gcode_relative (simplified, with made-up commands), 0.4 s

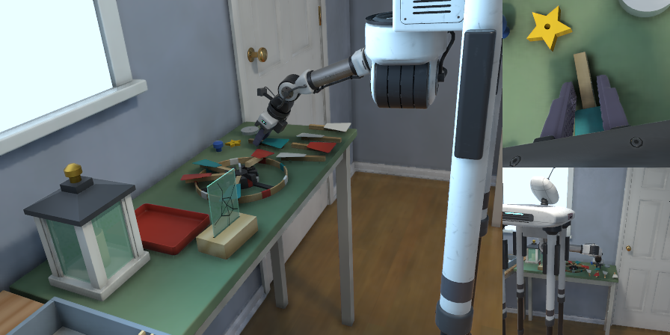R 772 -406 16, 59 -7 -80, -12 -99 -1, 24. Base. Camera 62 858 565, 47 -79 -40, -88 -47 -11

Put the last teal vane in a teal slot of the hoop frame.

G91 G1 X0.0 Y0.0 Z0.0 A0.0 B0.0 C0.0 S0.2
